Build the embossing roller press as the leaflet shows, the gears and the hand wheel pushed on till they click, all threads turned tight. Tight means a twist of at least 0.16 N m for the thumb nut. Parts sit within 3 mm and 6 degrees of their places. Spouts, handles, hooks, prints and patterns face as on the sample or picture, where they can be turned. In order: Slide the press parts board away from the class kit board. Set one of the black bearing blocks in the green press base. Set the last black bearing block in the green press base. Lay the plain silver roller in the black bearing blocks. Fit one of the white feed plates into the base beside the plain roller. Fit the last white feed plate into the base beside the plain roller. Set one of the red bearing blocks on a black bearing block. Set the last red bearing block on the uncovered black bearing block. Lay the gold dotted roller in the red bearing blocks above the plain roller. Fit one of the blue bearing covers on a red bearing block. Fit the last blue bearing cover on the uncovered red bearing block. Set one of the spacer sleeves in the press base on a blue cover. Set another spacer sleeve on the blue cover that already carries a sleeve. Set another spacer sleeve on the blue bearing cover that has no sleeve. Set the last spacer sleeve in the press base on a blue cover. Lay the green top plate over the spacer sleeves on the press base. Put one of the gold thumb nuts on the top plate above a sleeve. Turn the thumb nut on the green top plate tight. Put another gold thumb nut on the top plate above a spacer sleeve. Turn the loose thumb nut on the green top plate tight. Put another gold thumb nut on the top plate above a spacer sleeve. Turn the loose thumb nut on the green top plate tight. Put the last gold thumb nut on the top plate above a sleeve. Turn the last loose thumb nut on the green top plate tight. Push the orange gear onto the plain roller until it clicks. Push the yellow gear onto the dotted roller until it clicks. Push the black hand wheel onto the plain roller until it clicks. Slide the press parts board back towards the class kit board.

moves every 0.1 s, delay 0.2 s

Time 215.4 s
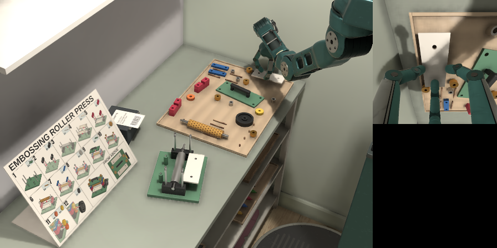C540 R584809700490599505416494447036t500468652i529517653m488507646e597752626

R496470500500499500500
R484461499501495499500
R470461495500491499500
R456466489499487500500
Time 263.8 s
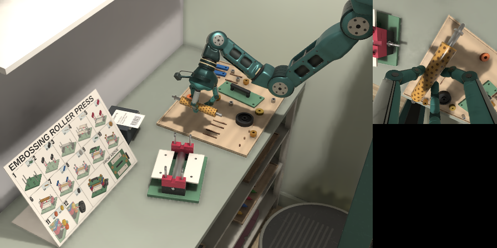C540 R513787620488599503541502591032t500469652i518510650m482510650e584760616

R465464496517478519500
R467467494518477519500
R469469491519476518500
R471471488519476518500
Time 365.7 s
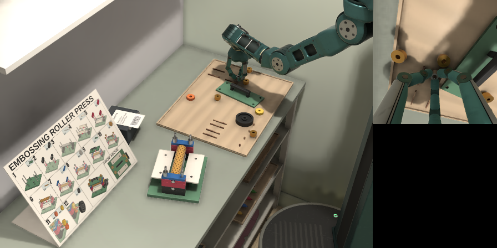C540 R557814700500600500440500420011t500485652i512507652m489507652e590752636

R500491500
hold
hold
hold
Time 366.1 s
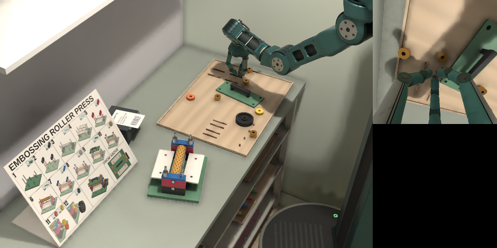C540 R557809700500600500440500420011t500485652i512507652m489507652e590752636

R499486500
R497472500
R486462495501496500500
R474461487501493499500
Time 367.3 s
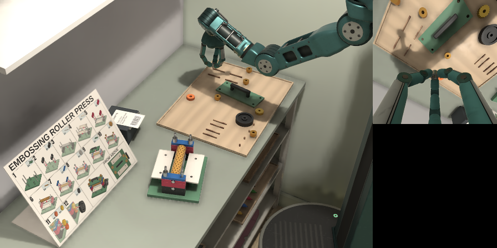C540 R529785679501600501465501406011t500485652i512507652m489507652e575747627

R465495451500486500500
R466496449500486500500i491493495m509494495
R469497448500485501500i491493495m509494495
R472497447499485501500i491493495m509494495
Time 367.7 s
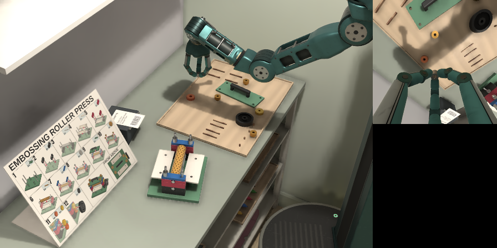C540 R514782659501600501486501401011t500485652i512507652m489507652e568746617

R475498445499486500500i491493495m509493495
R477498445500486500500i491493495m509493495
R480499444500486500500i491493495m509493495
R483500443499486500500i491493495m510493494
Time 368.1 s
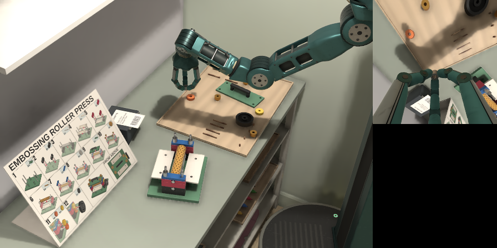C540 R502781636501600500507500400011t500486652i512507652m489507652e564745605

R485500441499485500500i491493495m510493494
R488500441500485500500i491493495m510493494
R490500440500486501500i491493495m509493494
R493500441499486501500i491493495m509493494
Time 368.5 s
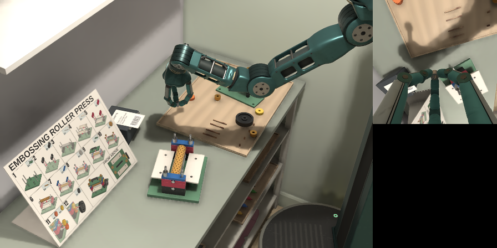C540 R494781609501600501531500405011t500486652i512507652m489507652e562744593

R496501440499486500500i491493495m509493494
R499501440500486500500i491493495m509493495
R502502439500486500500i491493495m509493495
R505502440499486500500t500509495i492493495m509493495
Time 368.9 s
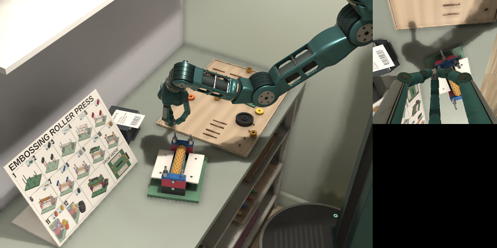C540 R492781584501600501549500413011t500486652i512507652m489507652e562744581

R507502441499486500500i492493495m509493494
R509501443499487500500i492493495m509493495
R511502449499488500500t500509496i491493495m509493495
R511502457499490500500i491493495m509493495
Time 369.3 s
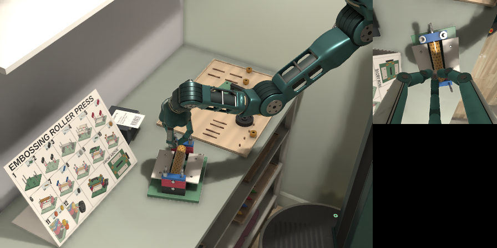C540 R495782558500600501566500425011t500486652i512507652m488507652e565743569

R509502467500492500500i492493495m509493495
R507501475500494500500i492493495m509493495
R504500486499496500500i492493495m509493495
R502500495i492493495m509493495
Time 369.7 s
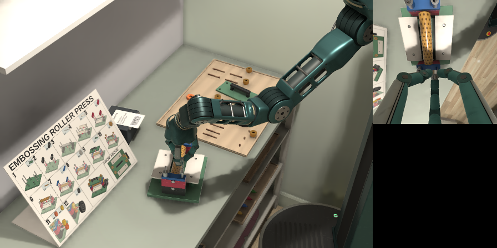C540 R499783542500600501576500435011t500486652i512507652m488507652e569743560

Ri492493495m509493495
Ri492493495m509493495
Ri492493495m509493495
Ri492493495m509493495
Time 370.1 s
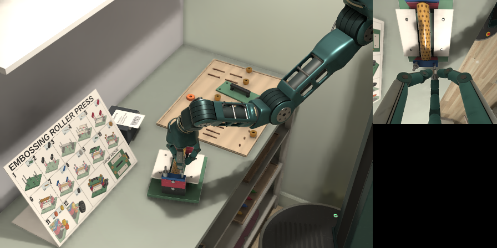C540 R500783539500600500577500437011t500486652i512507652m488507652e570743559

R500501500i492493495m509493495
R500503500501500500500i492493495m509493495
R500505500501500501500i492493495m509493495
R499506500i492493495m509493494
R500506500i492493495m509493494
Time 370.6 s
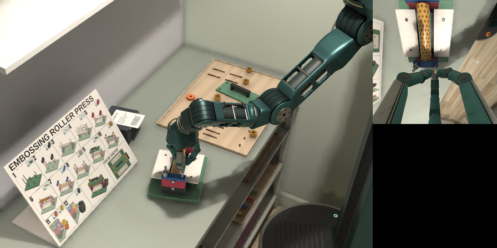C540 R500784539500600500577500437011t500486652i512507652m488507652e570743559

R500506500i492493495m509493495
R500506500i492493495m509493495
R500506500i492493495m509493495
R500504500i492493495m509493495
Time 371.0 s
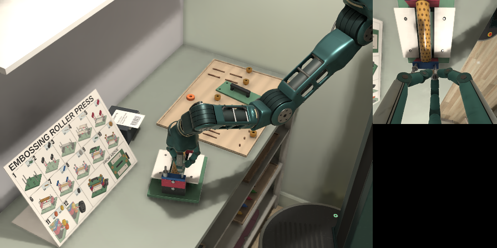C540 R500787539500600501577501437011t500486652i512507652m488507652e570744559

Ri492493495m509493495
Ri492492495m509493495
Ri492492495m509492495
Ri492492496m509492495
R500505500i492492495m509492494
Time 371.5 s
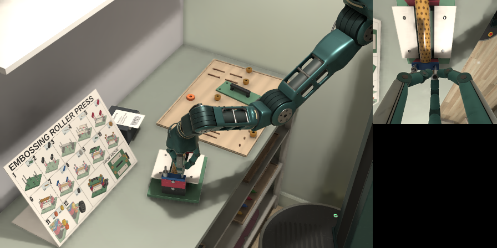C540 R500788539499600500577501437011t500486652i512507652m488507652e571744559

R500514500i492492495m509492494
R500519500i492492495m509492495
R500518500i492493495m508493495
R500512500t500504498i496496498m504497498
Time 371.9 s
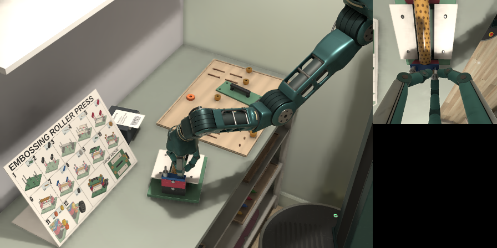C540 R500792539500600501577501437011t500486652i512507652m489507652e571745559

R500506500t500499500i501500500m500500499
Rm499500500
Rt500498500i501501500m499501500
Rt500498500i502501500m498501500
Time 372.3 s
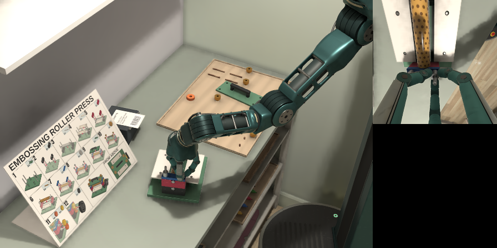C540 R500796539499600500577501437014t500484652i513508652m488507652e571745560

Rt500497500i503501500m498501500
Rm497501500
Rt500499500m497502500
hold
hold
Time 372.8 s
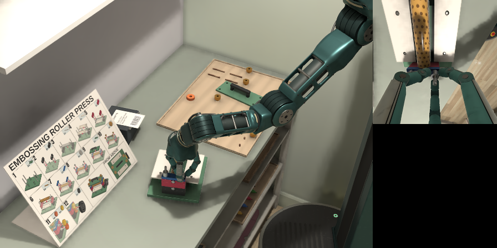C540 R500796539499600500577501437019t500482652i515509652m486508652e571746560

R500497501
R500485501
R500472502t500497500i503502500m498501500
R498464508500502500500t500493500i506504500m494503500
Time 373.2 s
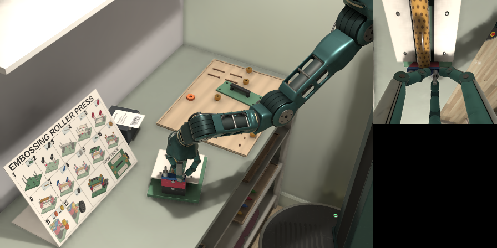C540 R500795539500600501577501437022t500481652i516509652m483510652e571746560

R496466519500505500500t500493500
R493476538500510500500
R491486554500513500500
R492493563501515500500
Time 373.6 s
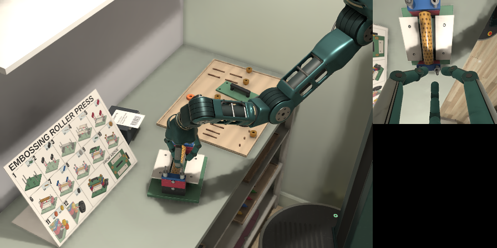C540 R499781544499600500574501433034t500474652i522512652m478512652e569744560

R495496564501516500500
R500498563500516500500
R503499563500516500500
R506500563501516500500
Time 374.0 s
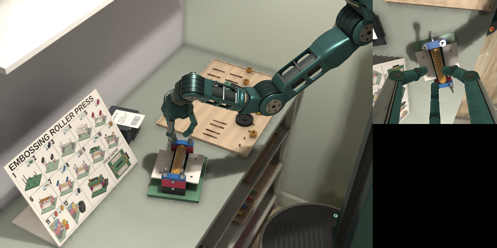C540 R496779567499600501560501420036t500474652i523513652m477513652e566745571

R509501563501517501500
R513502562501517501500
R516502562501516500500
R519502560501516500500
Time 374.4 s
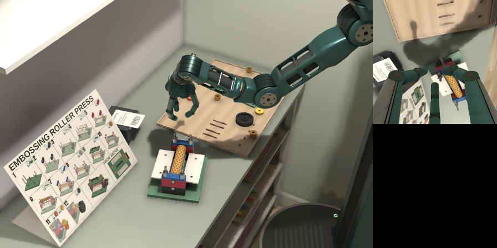C540 R498779597498600501536502407036t500474652i523513652m477513652e565748584

R522502559500517500500
R525503558500517500500
R528503557501517500500
R532504554501517500500
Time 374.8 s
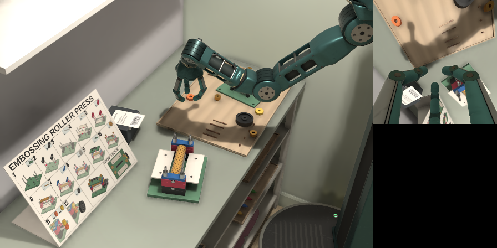C540 R506779622498600502513502401036t500474652i523513652m477513652e568751596

R535504553501518501500
R538506550501518500500
R540507548500518500500
R543509545500518500500
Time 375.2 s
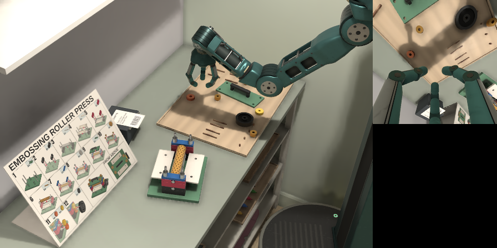C540 R517781643498600503491502400036t500474652i523513652m477513652e573754608

R545510543500519500500
R548513538500519499500
R548516534500518499500
R544521526499516499500
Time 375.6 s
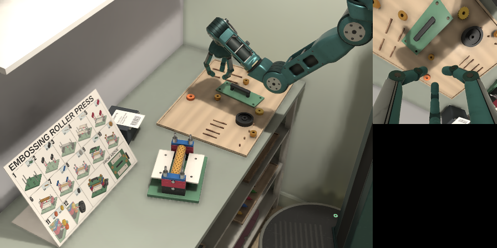C540 R537785665498600503461502408036t500474652i523513652m477513652e581757617

R536524518499514499500
R525525508498510499500
R515523501498506499500
R507514499
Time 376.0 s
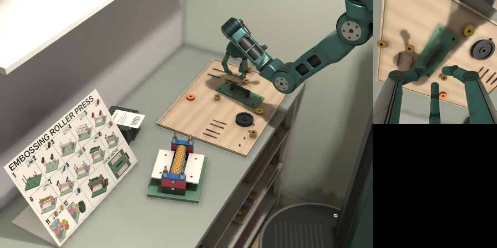C540 R554794675500600501442501419036t500474652i523513652m477513652e591761622

R502506499
hold
hold
R500513500
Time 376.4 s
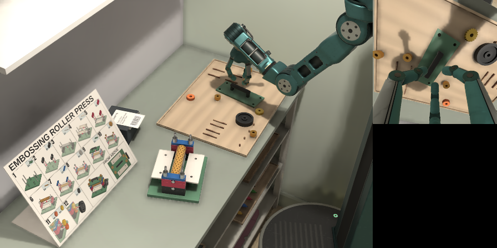C540 R557799675500600499439500421036t500474652i523513652m477513652e594763621

R500526500
R500531499
R500526500
R500515500
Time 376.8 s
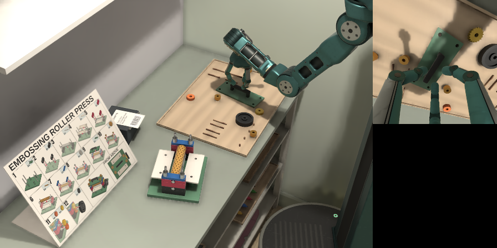C540 R557805675501600499439500421036t500474652i523513652m477513652e595764620

R500505500
hold
Rt500503500i498499500m502499500
Rt500508500i493496500m507496500
Ri495497500m506497500
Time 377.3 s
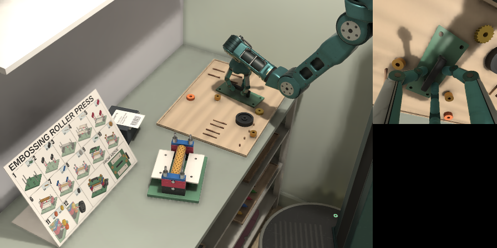C540 R557812675501600500439500421036t500474652i523513652m477513652e596765619

Rt500505498i493496497m507496497
Rt500501500i498499500m502499500
Rt500499500i496498500m500500501
Rm498501501
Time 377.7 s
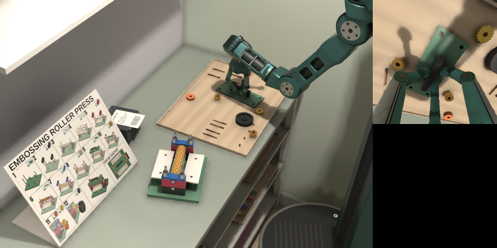C540 R557812675500600500439500421022t500480652i517510652m483510652e596765619

Ri496498500
Rt500507497i493496496m509495496
Rt500514494i486492491m517490491
Rt500519491i481489487m521488487
Ri484490489m516491490
Ri488492492m512493493
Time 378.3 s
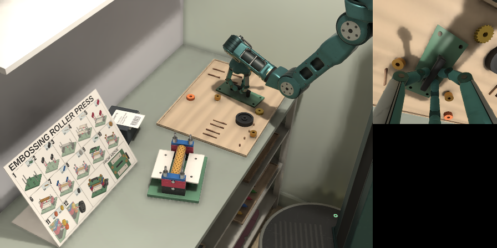C540 R557812675500600500439500421016t500480652i512507651m487507651e596765619

R500497500i489492493m510493494
R500493500i489492493m510493494
R500489500i490492493m510493494
R500485500i490491494m509492494
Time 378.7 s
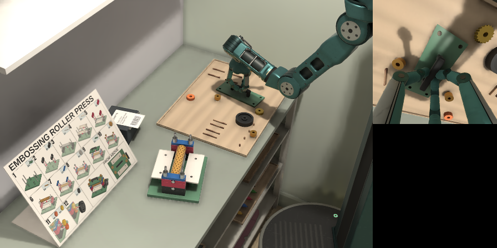C540 R557812675501600500439500421011t500479652i509505649m491505649e596765619

R500483500i491491494m509492494
R500484500t500520490i491490493m509492493
R500490500i492490493m508491494
Ri492490493m508491494
